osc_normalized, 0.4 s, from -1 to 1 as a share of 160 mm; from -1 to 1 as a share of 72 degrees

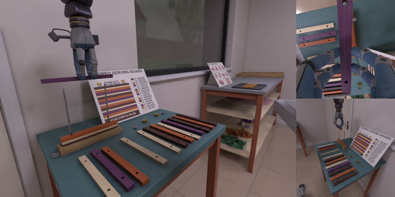R 817 -6 1104, -1 0 -100, 90 -44 -1, 16, tips 18 -15 145, 18 16 145, -18 16 145, -18 -16 145. Base. Camera 385 331 1132, 48 -85 -23, -87 -49 -4

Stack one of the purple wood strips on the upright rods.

[0.118, -0.170, -0.119, 0.003, -0.001, 0.105, 0.99, 0.000, 0.000, 0.000, 0.000, 0.000, 0.000, 0.000, 0.000, 0.000, 0.000, 0.000, 0.000, 0.000, 0.000, 0.000]
